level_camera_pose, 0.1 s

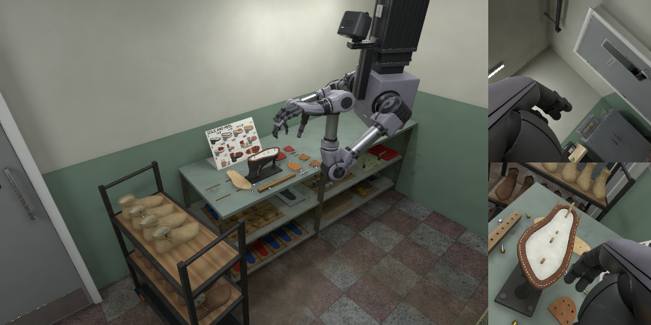R 233 984 1896, 9 100 0, -89 8 -46, 70, tips 15 4 124, 24 89 126, 5 89 125, -11 40 66, -27 38 60. L 151 499 1025, -61 75 -24, 77 64 5, 96, tips 15 12 123, 26 -105 124, 5 -106 125, -16 -106 122, -40 -102 103. Base. Camera 1232, -2 54 84, 100 3 0
R558746724509600500411508454070t500500500i500500500m500500500r500500500l500500500 L538625506439575476577564505096t500500500i500500500m500500500r500500500l500500500 B500500500

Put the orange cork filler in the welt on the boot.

R566753723506600498413504450070
